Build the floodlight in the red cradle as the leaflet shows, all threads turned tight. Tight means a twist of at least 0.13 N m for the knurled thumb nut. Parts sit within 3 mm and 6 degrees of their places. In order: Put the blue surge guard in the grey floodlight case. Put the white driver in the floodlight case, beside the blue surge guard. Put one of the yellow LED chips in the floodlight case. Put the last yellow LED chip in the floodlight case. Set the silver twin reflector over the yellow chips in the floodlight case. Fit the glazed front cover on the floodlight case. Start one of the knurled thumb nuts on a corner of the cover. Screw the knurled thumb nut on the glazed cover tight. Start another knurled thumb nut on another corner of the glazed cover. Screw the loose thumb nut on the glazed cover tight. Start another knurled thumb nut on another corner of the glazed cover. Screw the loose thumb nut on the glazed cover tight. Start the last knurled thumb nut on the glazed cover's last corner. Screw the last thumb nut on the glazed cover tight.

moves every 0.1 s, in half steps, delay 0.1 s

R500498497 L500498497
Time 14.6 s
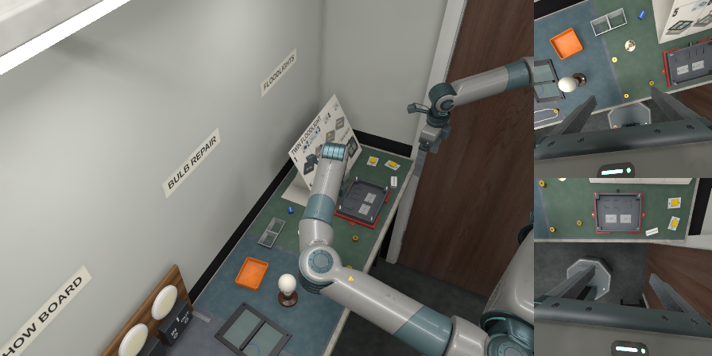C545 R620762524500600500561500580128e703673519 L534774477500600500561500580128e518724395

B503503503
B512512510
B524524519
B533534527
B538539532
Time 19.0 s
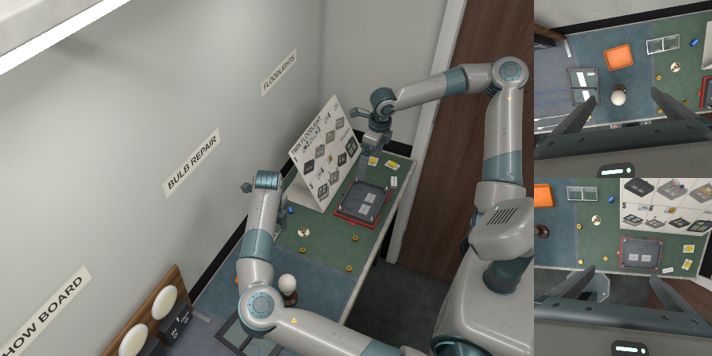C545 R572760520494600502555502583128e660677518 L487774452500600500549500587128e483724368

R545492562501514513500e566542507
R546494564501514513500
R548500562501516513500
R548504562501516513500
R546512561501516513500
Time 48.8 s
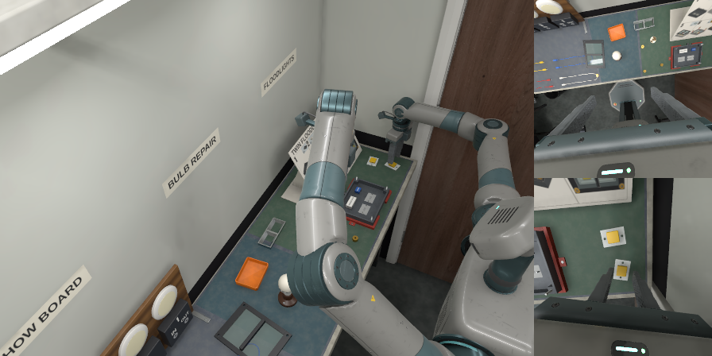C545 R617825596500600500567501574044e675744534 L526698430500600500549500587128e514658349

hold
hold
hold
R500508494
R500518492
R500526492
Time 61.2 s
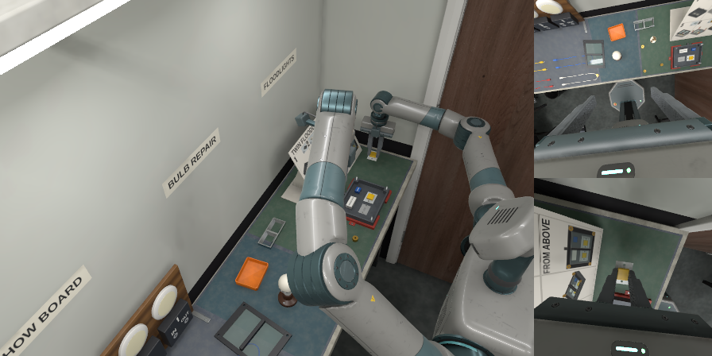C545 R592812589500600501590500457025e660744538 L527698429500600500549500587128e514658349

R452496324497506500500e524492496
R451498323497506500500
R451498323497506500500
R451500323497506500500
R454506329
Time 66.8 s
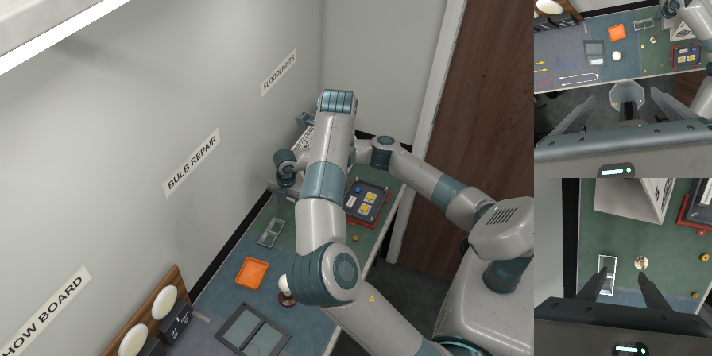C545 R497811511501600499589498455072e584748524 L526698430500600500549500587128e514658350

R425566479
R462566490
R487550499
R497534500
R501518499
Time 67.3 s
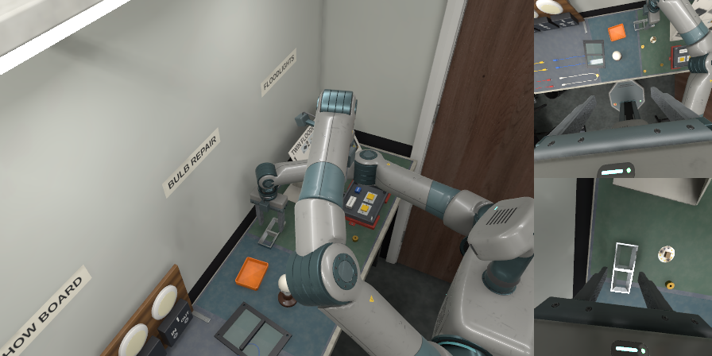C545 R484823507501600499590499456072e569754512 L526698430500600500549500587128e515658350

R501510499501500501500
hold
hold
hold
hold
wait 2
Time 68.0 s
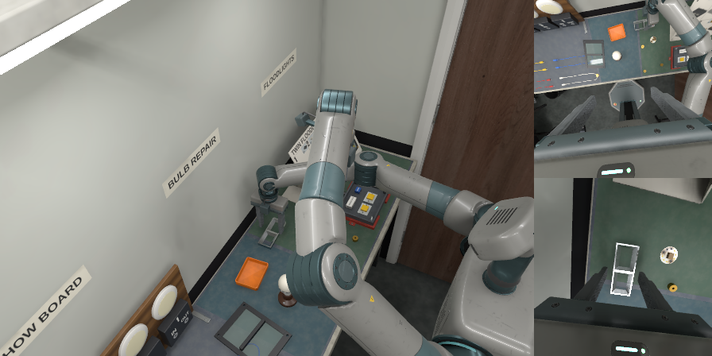C545 R484825507500600500590500456072e569755512 L526698429500600500549500587128e514658350

hold
R503496500
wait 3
R503510494e496502496
R504522493e496506496
R504532493
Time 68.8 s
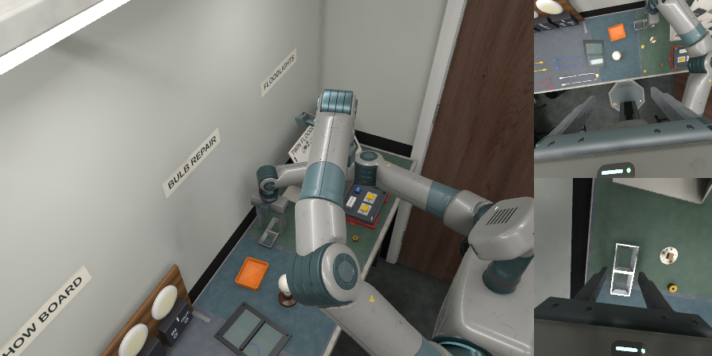C545 R484825507500600500590500456072e570755512 L526698429500600500549500587128e514658350

R504532496
R503526497
R503518497
R501510499
hold
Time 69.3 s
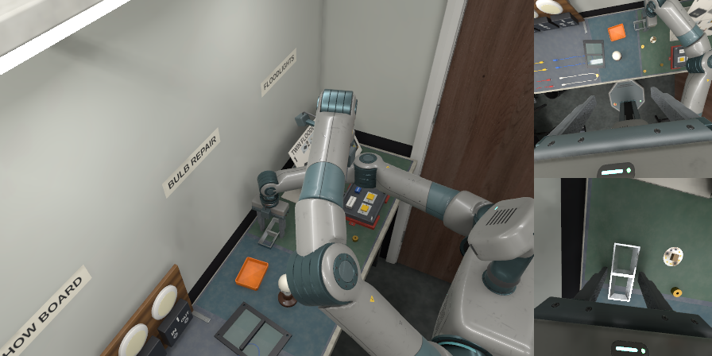C545 R485831507500600500590500456072e570757512 L526698429500600500549500587128e515658350

R501502499
hold
R501498496500500500477
hold
hold
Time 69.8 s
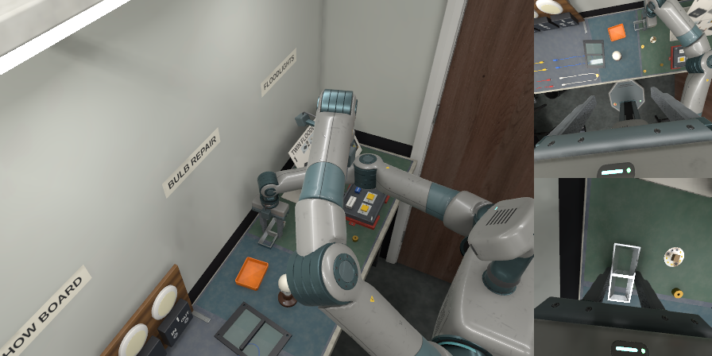C545 R485832507500600500590500456053e570758512 L526698429500600500549500587128e515658350

hold
hold
R501498499500500500493
R501498499500500500504
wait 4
R501482499
R501460499
R504420499
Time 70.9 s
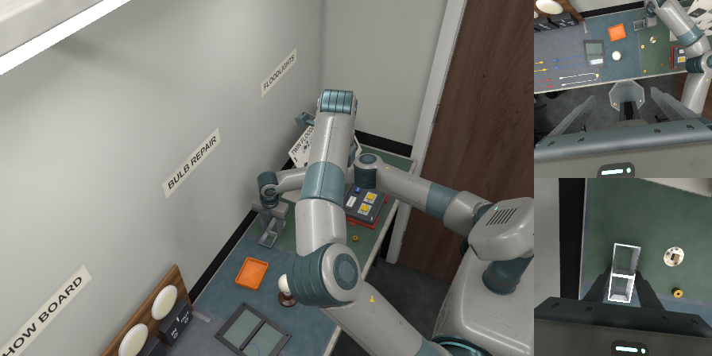C545 R485831507500600500590500456053e570758512 L526698429500600500549500587128e515658350

R514388500
R549378507
R593388514e576446565
R634410522500502500500
R658428526
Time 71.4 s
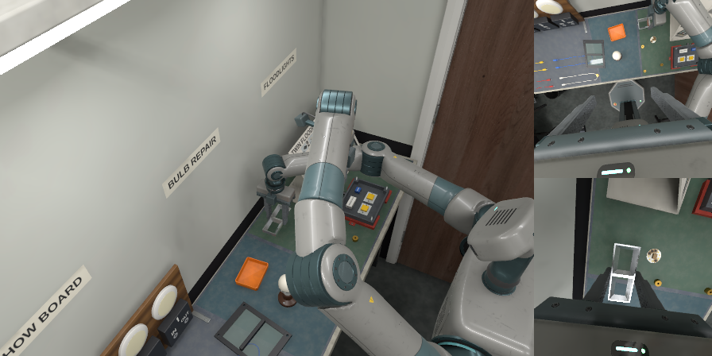C545 R493811508500600500590501456053e575749518 L526698429500600500549500587128e515658350

R671440527
R675448529
R677458533497502497500
R677468539
R677484547499504496500
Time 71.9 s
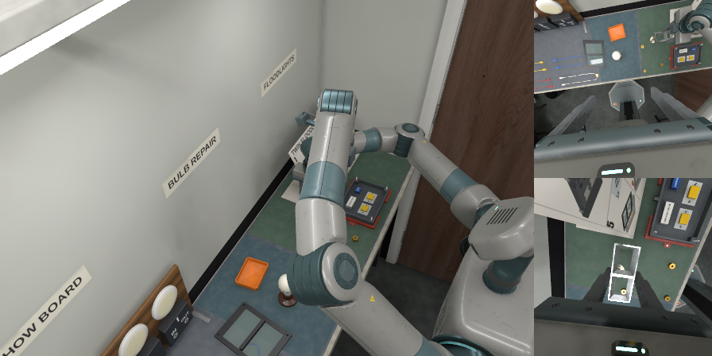C545 R525800515499600500589501455053e605744534 L527698430500600500549500587128e514658350

R675500554500504497500e674494530
R670518563
R662534570
R657548575499502499500
R650560577
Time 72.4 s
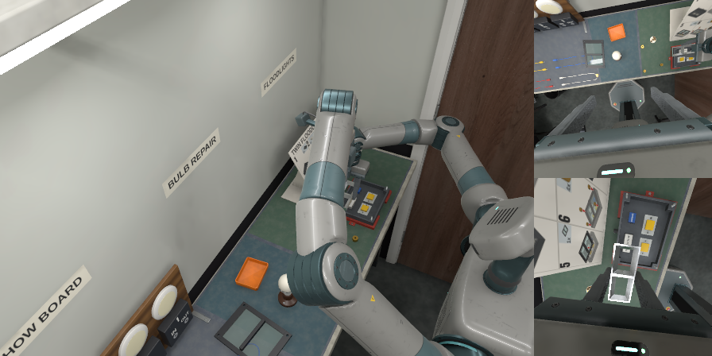C545 R558802527499600500588501453053e639744540 L527698430500600500549500587128e514658350

R627576568
R602590554501502499500
R564586533
R534574517
R513550504
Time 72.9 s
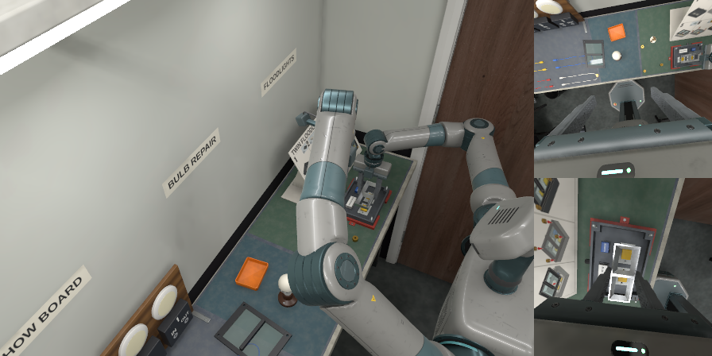C545 R579818539500600500588500452053e664745537 L527698430500600500549500587128e514658350

R506532500
R503516497
hold
R500502497
hold
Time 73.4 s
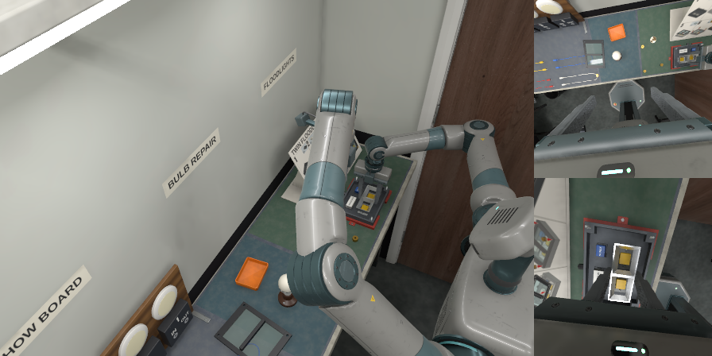C545 R580824539500600500588500452053e665747537 L527698430500600500549500587128e514658350

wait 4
R501498499
R503502500
R503508500
R501510499
R501512499
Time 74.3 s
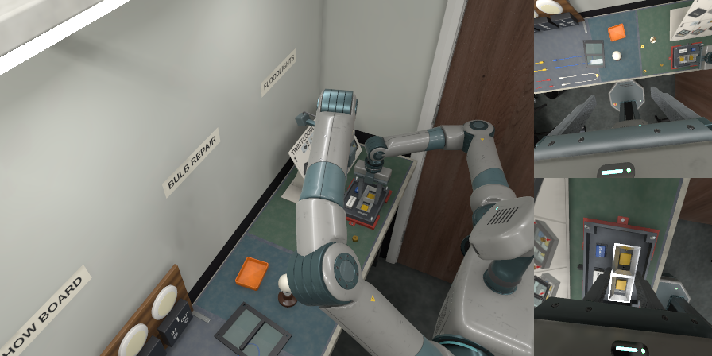C545 R580825540500600500588500452053e665747537 L526698430500600500549500587128e514658350

R500512497
R500510497
R500510497
R500508497
hold
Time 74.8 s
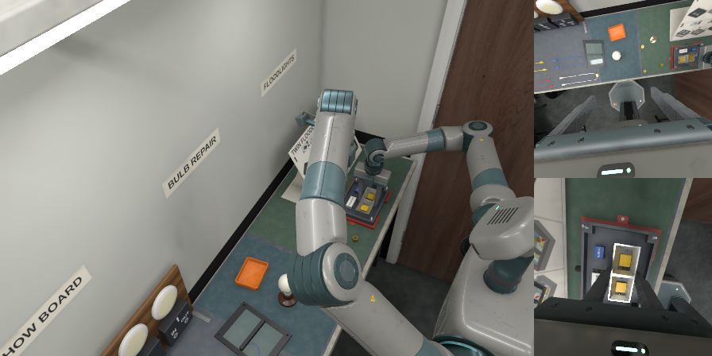C545 R580828540500600500588500452053e665748537 L526698430500600500549500587128e514658350

R501502499
hold
hold
R501498499500502500510
R501498499500502500508
hold
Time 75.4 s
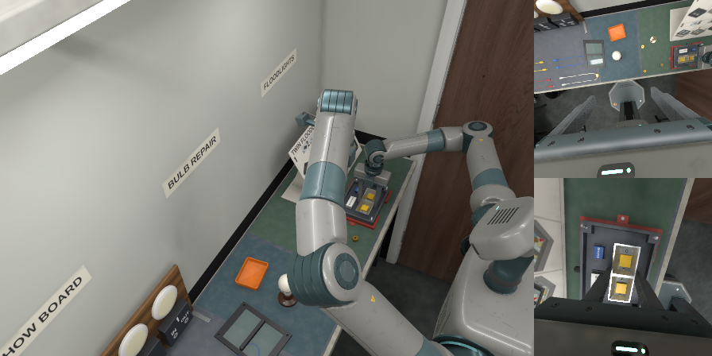C545 R580829540500600500588500452053e665748537 L526698429500600500549500587128e514658350

hold
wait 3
R500480497
R500460497500498500500
R496420493500496500500
R487390482500490500468e489470506
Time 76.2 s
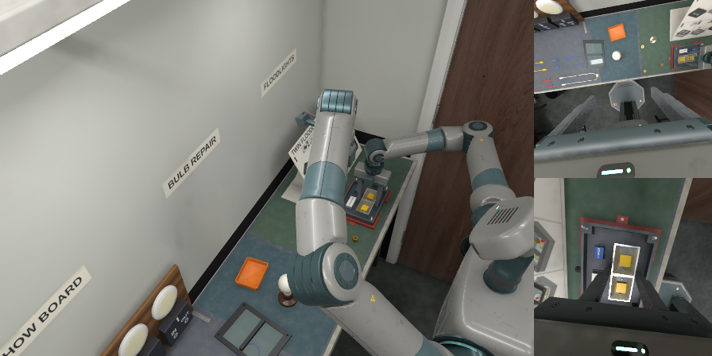C545 R580827540500600500587500451061e665748537 L526698430500600500549500587128e514658350

R461388449500468500500e459478510
R431404411500444500500e422488515
R408428380500426500500e391498518
R394442365500416500500e363502515
R392450360500414500500e349498509
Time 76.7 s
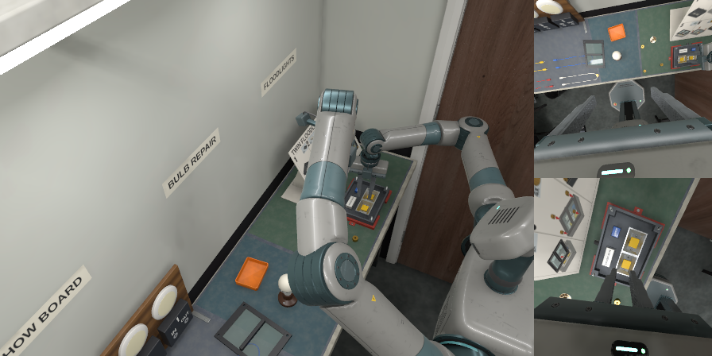C545 R572808529500600500596500474029e656744539 L527698429500600500549500587128e514658350

R389452357500412500500
R390454355500412500500
R390454355500412500500
R389454357500412500500
R389454357500410500500
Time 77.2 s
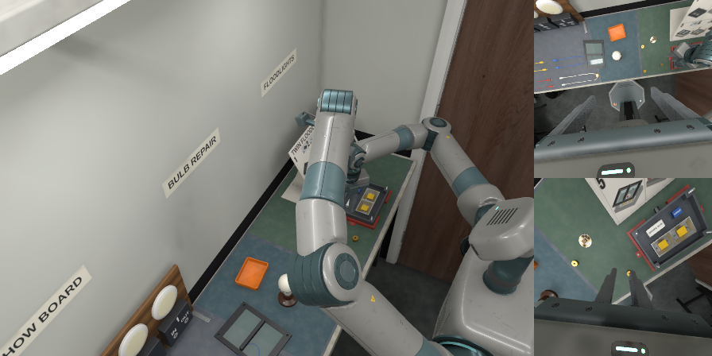C545 R550799502500600500595500533029e625744539 L526698430500600500549500587128e514659350

R389454357500410500500e326478444
R389454357499412501500e329472433
R389454354499412501500e342450423
R389456354499412501500e346444410 Le497504503
R390458355500410500500e353448401
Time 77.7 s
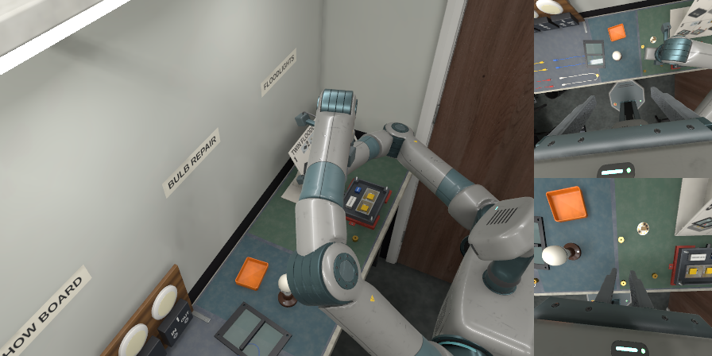C545 R525790471500600500554500584029e584736525 L526698430500600500549500587128e515659350

R389462357501410501500 Le494498503
R387476355500410503500
R384492355500410503500
R384518358499412501500
R384540364499412501500
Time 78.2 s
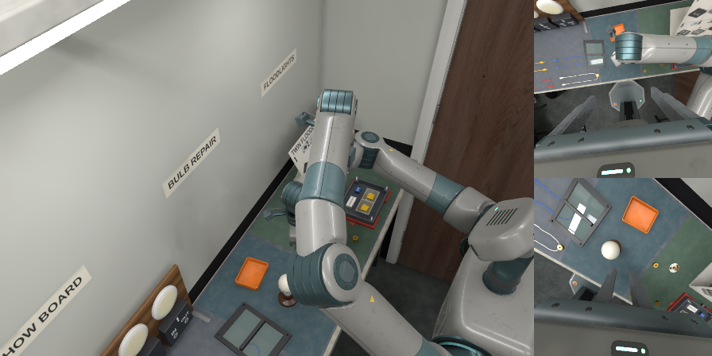C545 R505784446501600500501500600029e562731506 L526698429500600500549500587128e515658350

R389564371499416501500
R393582378500420503500
R396594384500422503500
R400604391500426503500e438552358
R410612404500434503500
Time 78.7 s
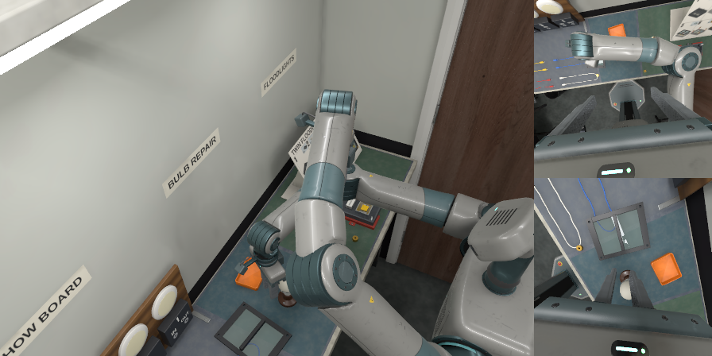C545 R483796420502600500446501584029e543738479 L526698429500600500549500587128e515658350

R427616421499446504500
R452604449500464506500
R476586476
R492558494
R499536501
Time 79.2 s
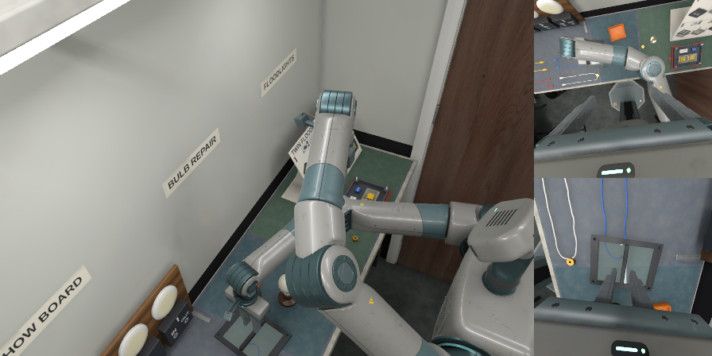C545 R469818405501600500421500561029e536749457 L526698429500600500549500587128e515658350

R501520501
R501510501500500500500
hold
hold
hold
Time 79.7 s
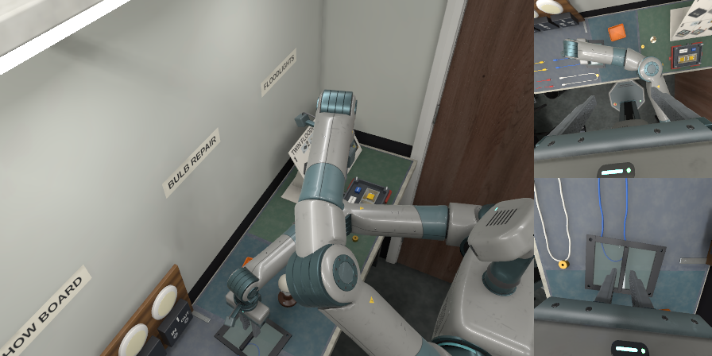C545 R468822405500600500420500560029e536751457 L526698429500600500549500587128e515658350

hold
hold
hold
R503498503
hold
hold
R504498501
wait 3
R504510499
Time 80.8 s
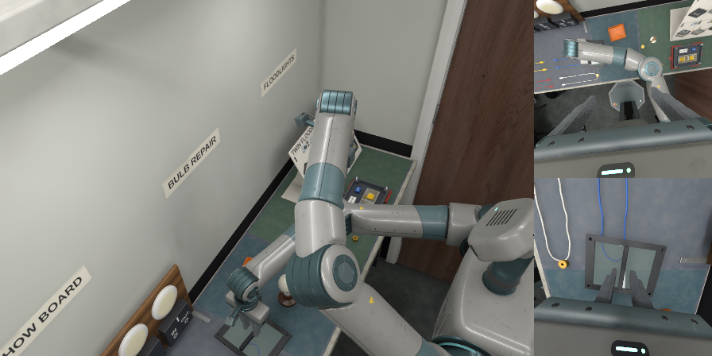C545 R469822406500600500420500561029e536751457 L526698429500600500549500587128e514658350

R503522497
R503532497
R501534499
R503528500
R501520501
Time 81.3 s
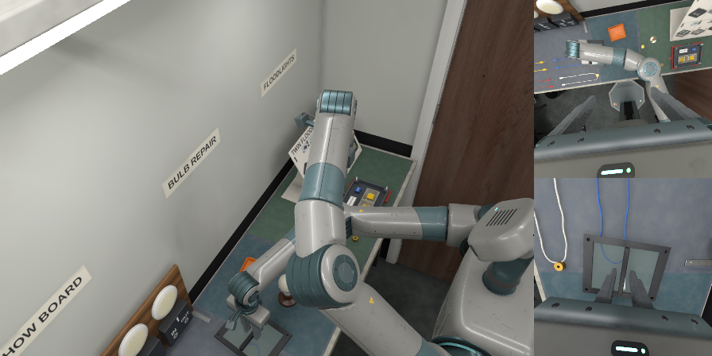C545 R469827405500600500420500560029e536754457 L526698429500600500549500587128e514658350

R503512500
hold
hold
hold
R503498500500500500470
hold
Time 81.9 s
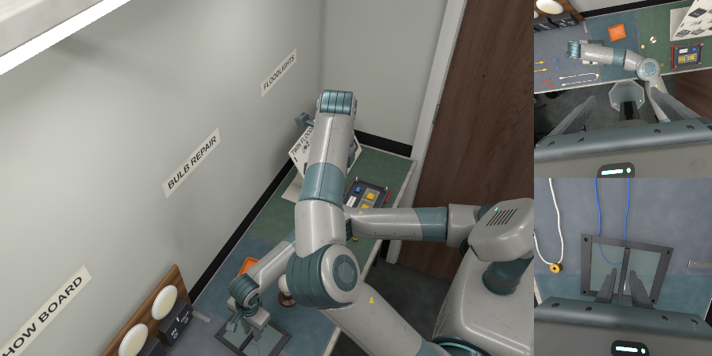C545 R469830405500600500420500561029e537756456 L526698429500600500549500587128e514658350

hold
hold
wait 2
R503482500
R503462500
R503420500
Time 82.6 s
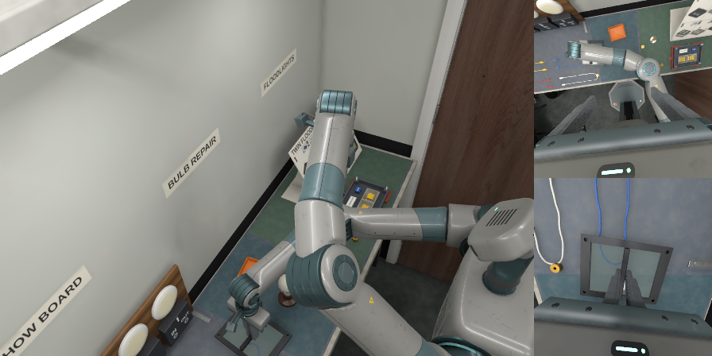C545 R469829405500600500420500561011e537756456 L526698429500600500549500587128e514658350

R503382500
R501346501
R507330504
R521336524500506500500
R542360548500514500500e520424565
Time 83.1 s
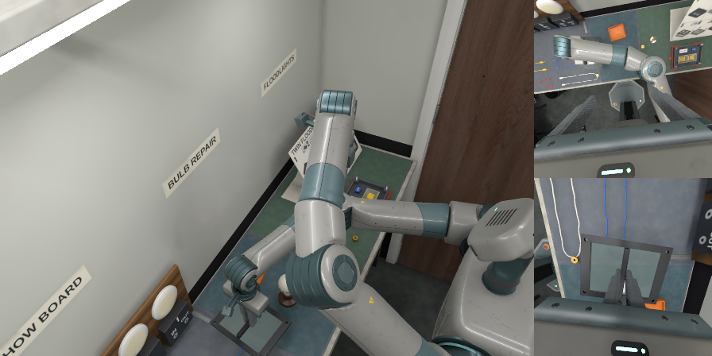C545 R469804405500600500420500561011e536744458 L526698429500600500549500587128e515658350

R570404585500526500500 Le497502503
R592446615500534500500
R609478635499540499500e569506657
R614492643499542499500e583512660 Le499506504
R617496643499542499500e593514656
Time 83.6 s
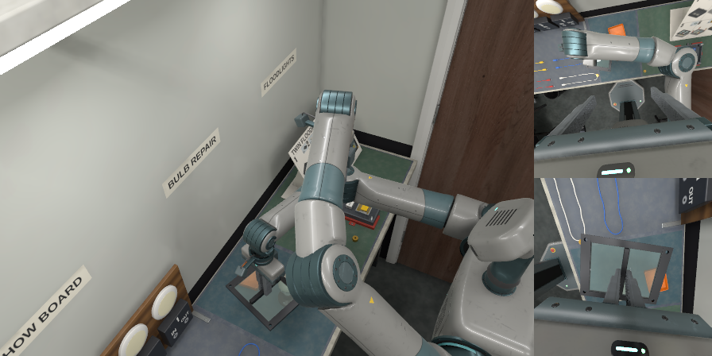C545 R483790424499600500434499575011e543736478 L526698429500600500549500587128e515658350

R618498642500544497500e603512646 Le494498503
R618500642500544497500e610514639
R618502642500544497500e620496629
R617500643500542497500e631482623
R617498643501542499500e640478615
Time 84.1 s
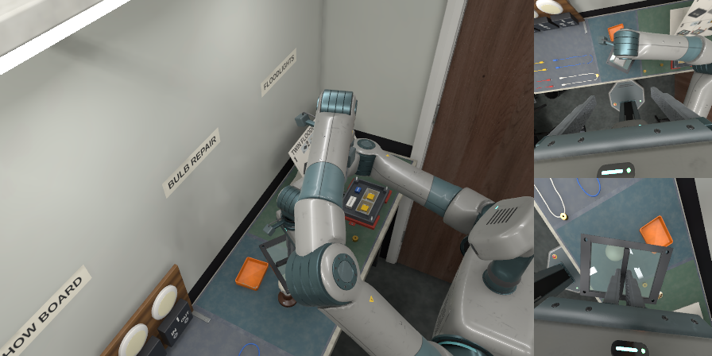C545 R505789452499600500458500591011e563737508 L526698429500600500549500587128e514658350

R618498642500544497500e648486607
R617498640500544500500
R617500640500544497500
R616500642501544499500
R616498642500544497500
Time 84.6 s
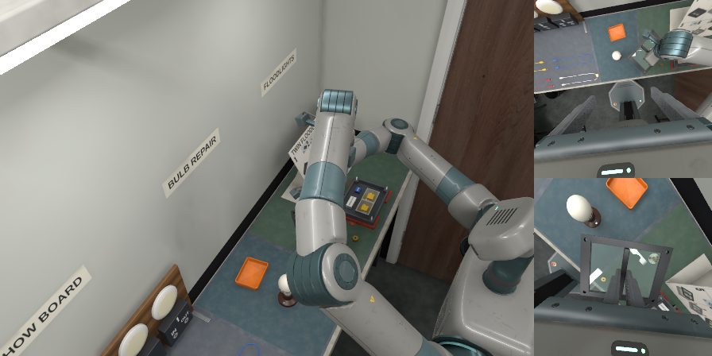C545 R527789480499600500486500599011e592735529 L527698430500600500549500587128e515658350

R617498640501542499500
R616496639500542500500
R614496638500542500500e660500527
R613496639500542500500
R613496639501542499500
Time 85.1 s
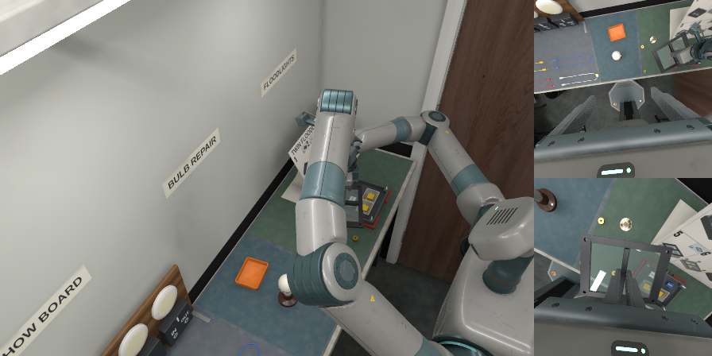C545 R550790509499600499515501599011e625736539 L527698430500600500549500587128e514658350

R613496639501544499500
R613502636501542499500
R601528622501538499500
R585560602501532499500
R558596567
